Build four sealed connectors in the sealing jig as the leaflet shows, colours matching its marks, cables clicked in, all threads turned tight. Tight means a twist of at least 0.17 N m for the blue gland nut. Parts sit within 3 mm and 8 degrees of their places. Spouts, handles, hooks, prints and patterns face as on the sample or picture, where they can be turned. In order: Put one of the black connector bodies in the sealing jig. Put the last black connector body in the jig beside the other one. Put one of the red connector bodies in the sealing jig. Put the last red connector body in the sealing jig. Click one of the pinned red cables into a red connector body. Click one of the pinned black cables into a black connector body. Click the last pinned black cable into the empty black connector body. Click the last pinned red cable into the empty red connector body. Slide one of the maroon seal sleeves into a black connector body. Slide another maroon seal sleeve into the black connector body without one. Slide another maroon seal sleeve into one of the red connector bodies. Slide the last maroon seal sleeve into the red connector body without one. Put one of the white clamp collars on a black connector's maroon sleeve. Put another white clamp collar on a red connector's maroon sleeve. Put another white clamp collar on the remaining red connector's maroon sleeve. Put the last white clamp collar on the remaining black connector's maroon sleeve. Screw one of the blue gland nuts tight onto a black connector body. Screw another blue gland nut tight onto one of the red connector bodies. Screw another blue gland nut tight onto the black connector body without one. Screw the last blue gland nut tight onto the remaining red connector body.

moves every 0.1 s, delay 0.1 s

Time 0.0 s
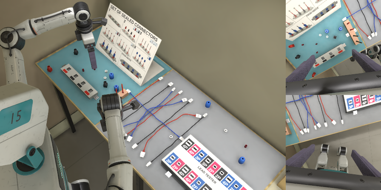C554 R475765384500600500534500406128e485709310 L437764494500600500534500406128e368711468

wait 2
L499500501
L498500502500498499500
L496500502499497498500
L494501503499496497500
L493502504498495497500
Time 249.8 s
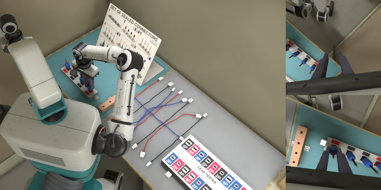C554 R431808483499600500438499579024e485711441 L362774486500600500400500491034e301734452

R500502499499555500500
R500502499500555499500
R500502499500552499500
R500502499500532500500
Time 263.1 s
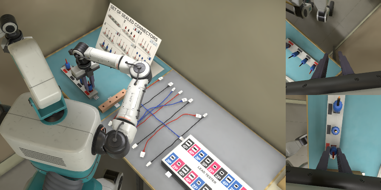C554 R431809483500600500577500564023e497738449 L362774486500600500400500491034e301734452

R500500500500519500500
R500500500500539500500
R500500500500550500500
R500500500500553500500e499490498
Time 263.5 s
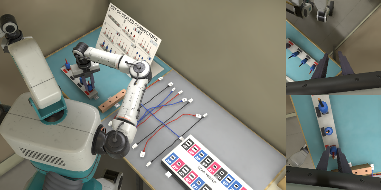C554 R431809483500600500598500519023e497736449 L362774486500600500400500491034e301734452

R500500500500553500500
R501500500500553500500
R501500500500553500500
R501500500500553500500
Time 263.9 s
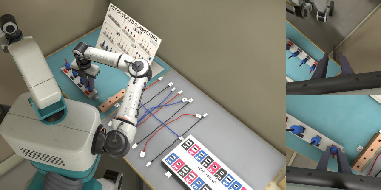C554 R431809483499600500582500443023e497733448 L362774486500600500400500491034e301734452

R501500500500553499500
R501500500500553499500e496489498
R501500500500553500500
R501500499500553500500
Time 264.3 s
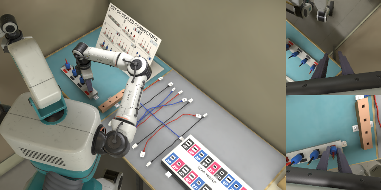C554 R430809483500600500515500401023e496729447 L362774486500600500400500491034e301734452

R501500499499554500500e495488497
R501500500499554500500
R501500499499553499500
R501500499500553499500
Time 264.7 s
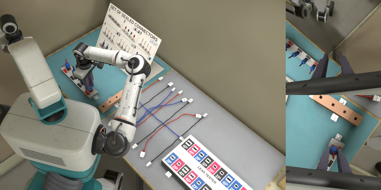C554 R431809483499600500439500421023e494725446 L362774486500600500400500491034e301734452

R501500499500553499500
R501500499499553500500
R501500499499553500500
R501500499499553499500e490486496
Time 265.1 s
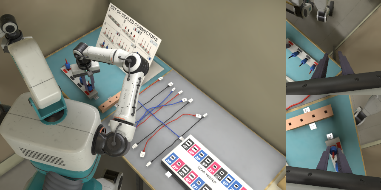C554 R431809483499600500401499490023e492720444 L362774486500600500400500491034e301734452

R500500499499553499500
R500500499499553499500
R500500499500553500500
R500500499500553500500
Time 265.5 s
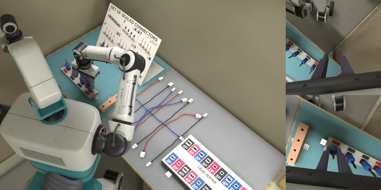C554 R431809483500600500424499565023e488714442 L362774486500600500400500491034e301734452

R500500499499553500500
R500500499499553500500e485486493
R500500499500553500500
R500500499500551499500
